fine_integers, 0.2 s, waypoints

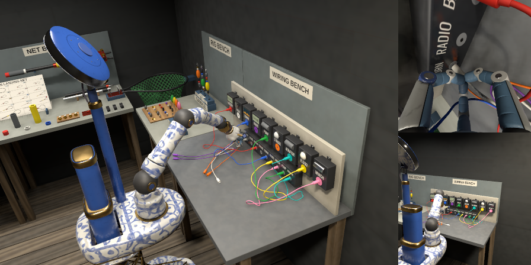R 700 292 865, 60 21 -77, -80 15 -58, 1, tips 0 -7 130, 9 3 134, -8 2 134. Base. Camera -94 -1289 1930, 28 83 -49, 92 -37 -10
69994,29212,86463,-16800,18274,-3518,55,0,-746,12959,855,284,13366,-815,181,13436,0,0,0

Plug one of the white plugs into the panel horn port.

71296,29193,86359,-16772,18263,-3536,304,0,-54,12423,-1131,-631,11566,1354,-768,11543,27,32,-7
